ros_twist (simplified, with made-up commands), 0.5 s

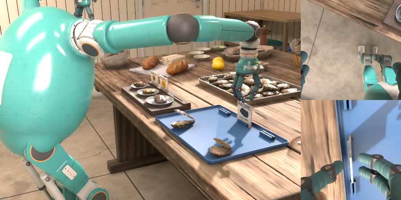R 455 -584 114, 0 0 -100, -93 36 1, 21, tips 0 -20 146, 12 19 147, -12 19 146. L 355 280 330, 0 0 -100, 0 -100 0, 126, tips 0 75 145, 12 -74 147, -12 -74 147. Base. Camera -635 -1291 531, 63 71 -31, 74 -67 -4

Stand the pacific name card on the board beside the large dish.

right_twist: {linear: {x: 0.001, y: 0.000, z: -0.063}, angular: {x: -0.02, y: 0.00, z: 0.00}}
right_gripper: {position: 0.016}
right_thumb: {thumb_x: 0.000, thumb_y: 0.010, thumb_z: 0.000}
right_index: {index_x: 0.000, index_y: -0.008, index_z: 0.000}
right_middle: {middle_x: 0.000, middle_y: -0.008, middle_z: 0.000}
left_twist: {linear: {x: 0.000, y: 0.000, z: 0.000}, angular: {x: 0.00, y: 0.00, z: 0.00}}
left_gripper: {position: 0.126}
left_thumb: {thumb_x: 0.000, thumb_y: 0.000, thumb_z: 0.000}
left_index: {index_x: 0.000, index_y: 0.000, index_z: 0.000}
left_middle: {middle_x: 0.000, middle_y: 0.000, middle_z: 0.000}
cmd_vel: {linear: {x: 0.000, y: 0.000}, angular: {z: 0.000}}
